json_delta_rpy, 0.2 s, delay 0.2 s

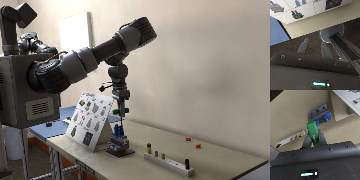R 449 -219 202, 0 -1 -100, 48 88 0, 21. L 369 183 227, 0 0 -100, -71 -70 0, 44. Base. Camera -523 -1140 500, 76 64 -14, 64 -77 -7

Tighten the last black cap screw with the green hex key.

{"right": {"position": {"x": -1.9, "y": -1.1, "z": -0.1}, "rotation": {"roll": 0.1, "pitch": 0.1, "yaw": -23.3}, "grip": 0.00}}
